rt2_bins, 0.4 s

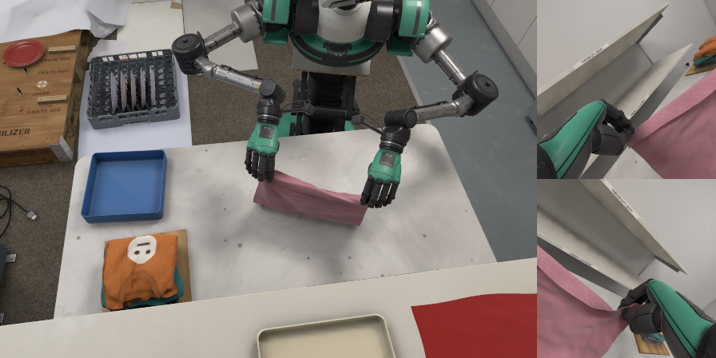R 644 -173 183, 47 -3 -88, 88 -3 47, 0, tips 15 51 120, 25 54 125, 4 56 125, -12 51 122, -28 53 109. L 685 93 182, 45 -11 -88, -86 23 -47, 0, tips 15 -53 119, 23 -55 125, 4 -55 124, -12 -52 122, -28 -54 109. Base. Camera 1223 -118 1093, -53 -4 -85, -11 99 2

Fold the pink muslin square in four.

0 150 124 108 128 128 128 255 128 128 128 128 128 128 128 128 128 128 128 128 128 128 128 149 124 107 128 128 128 255 128 128 128 128 128 128 128 128 128 128 128 128 128 128 128 128 128 128
